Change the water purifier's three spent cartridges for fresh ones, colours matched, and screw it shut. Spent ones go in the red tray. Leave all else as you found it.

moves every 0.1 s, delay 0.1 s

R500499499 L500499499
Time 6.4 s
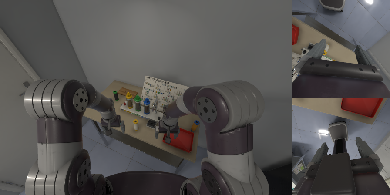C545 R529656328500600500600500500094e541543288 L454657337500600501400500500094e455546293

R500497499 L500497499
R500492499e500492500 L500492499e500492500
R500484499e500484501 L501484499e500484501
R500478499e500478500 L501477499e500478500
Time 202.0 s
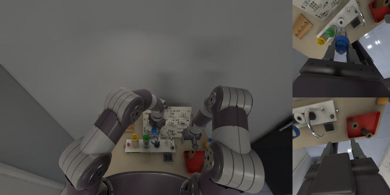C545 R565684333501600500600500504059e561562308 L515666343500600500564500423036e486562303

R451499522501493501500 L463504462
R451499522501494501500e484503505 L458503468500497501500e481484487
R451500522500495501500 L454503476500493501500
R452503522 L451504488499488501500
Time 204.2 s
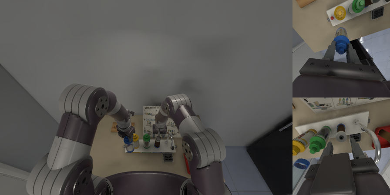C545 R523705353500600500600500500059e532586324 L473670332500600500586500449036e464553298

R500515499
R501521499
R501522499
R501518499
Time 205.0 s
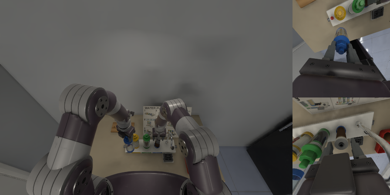C545 R524717353500600500600500500059e531596327 L473670332500600500586500449036e464553297

R500500499500500500460
R500500499500500500460
R500499499500500500460
R500499499500500500490
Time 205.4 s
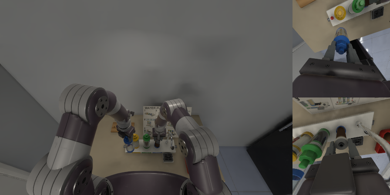C545 R524717353500600500600500500042e531596327 L473670332500600500586500449036e464553298

R500494499500500500490
R500485499500500500490
R500478498
R500474496
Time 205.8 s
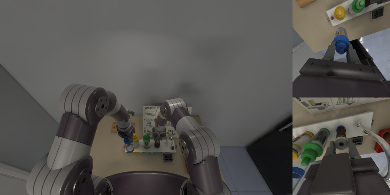C545 R524715353500600500600500500042e531594326 L473670332500600500586500449036e464553297

R499480490500501500500
R497493482500502500500
R494508474500502500500
R493518468500502500500
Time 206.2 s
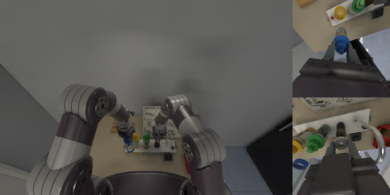C545 R523707349500600500600500499042e531586323 L473670332500600500586500449036e464553298

R493525463500502500500
R492529459500502500500e482520500 Le500500499
R491531457e477524505 Le500501498
R491531456e474527504 Le500501498
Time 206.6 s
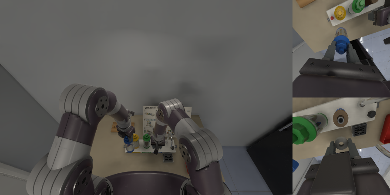C545 R520718335500600500600500496042e525592322 L473670333500600500586500449036e464553297

R492531457e474530499
R492531457500499501500e475533491 Le501500502
R492528461500497501500
R494525467500497501500
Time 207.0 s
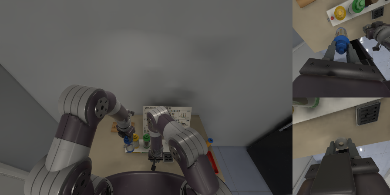C545 R516732316501600500600499496042e514605321 L473670332500600500586500448036e464554297

R496526475500497501500
R497529484
R499528492
R500525497
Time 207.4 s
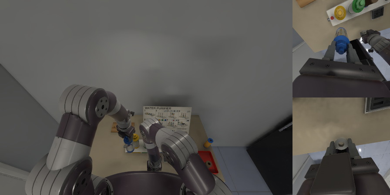C545 R514744306500600500600500500042e507618316 L473671333500600500586500449036e465554298

R501519499
R501514499
R500508499
R500503499
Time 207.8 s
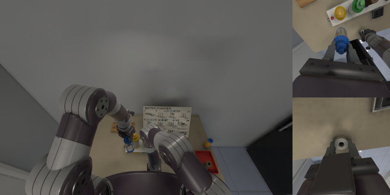C545 R514753305500600500600500500042e507628315 L473671333500600500586500449036e464554297

hold
hold
R500500499500500500517
hold
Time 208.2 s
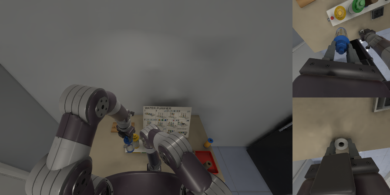C545 R514754305500600500600500500042e507629315 L473671333500600500586500449036e464554298

hold
hold
R500493499
R500484499
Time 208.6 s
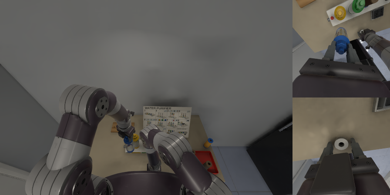C545 R514754305500600500600500500059e507629315 L473671333500600500586500449036e464554298

R501474502
R502467507
R504465514500502500500
R506468523500503500500
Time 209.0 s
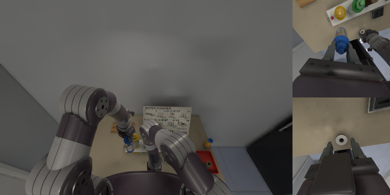C545 R514744307500600500600500500059e508619316 L473671333500600500586500449036e465554298

R507470532500503499500
R509468539
R509467542500502500500
R509467542500501500500
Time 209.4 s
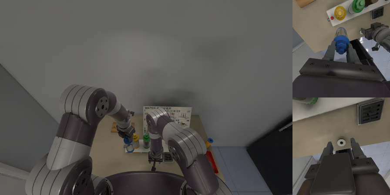C545 R517731319500600500600500496059e516604322 L473671333500600500586500449036e464554298

R510467542
R510467543500499499500
R509469540500498500500
R508472536500498500500
